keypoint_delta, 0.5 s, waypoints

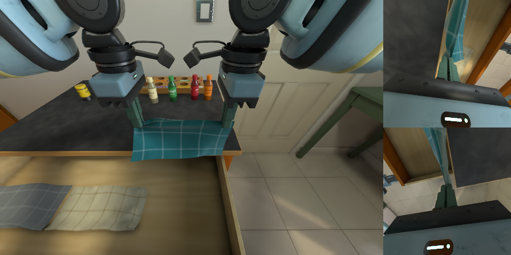R 83 194 236, -1 100 0, -1 0 100, 2. L -129 194 238, 0 100 0, 0 0 -100, 3. Base. Head 0 42. Camera 1188, 0 67 74, 100 0 0

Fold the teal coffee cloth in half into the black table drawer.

R500500500500500504501500495 L500500500500500504499500495 B500500500
